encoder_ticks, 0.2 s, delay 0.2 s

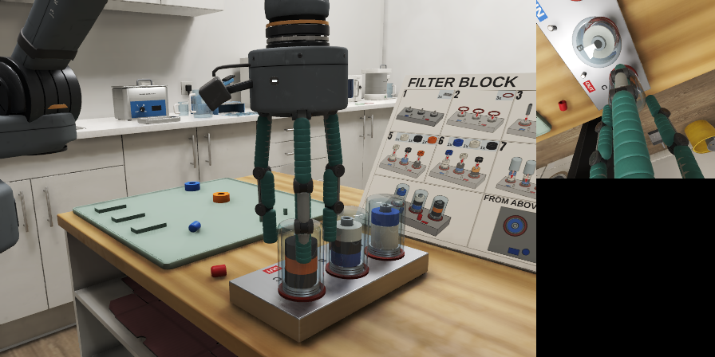R joints -10 78 34 84 -20 73 -107, 372 -357 96, 0 -1 -100, 32 -95 1, 62. Torso joints 720. Base. Camera 40 -687 267, 64 74 -22, 75 -66 -2
1931,2937,2432,2999,1817,2878,833,62,720,0,0,2048

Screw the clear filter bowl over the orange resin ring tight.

1960,2904,2418,3023,1820,2869,562,46,720,0,0,2048
